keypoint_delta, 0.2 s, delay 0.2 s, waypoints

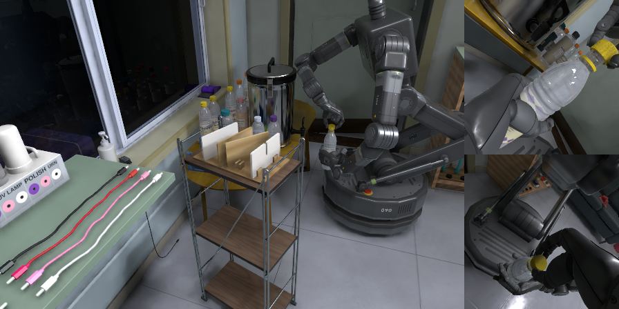R 442 719 1449, 0 100 0, 99 0 -11, 23, tips 15 28 124, 23 66 125, 6 66 125, -10 43 56, -22 42 51. L 457 860 1479, 46 3 89, 89 3 -46, 28, tips 16 -19 124, 24 -72 128, 4 -52 117, -13 -56 119, -28 -88 109. Base. Camera 1278, -3 51 86, 100 6 0

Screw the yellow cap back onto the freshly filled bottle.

R500504499514499499485499502t501518495i500491498m500491496r500500500l501499500 L500499501487501505512502493t501493501i499502499m501503498r500500500l502500500 B500500500
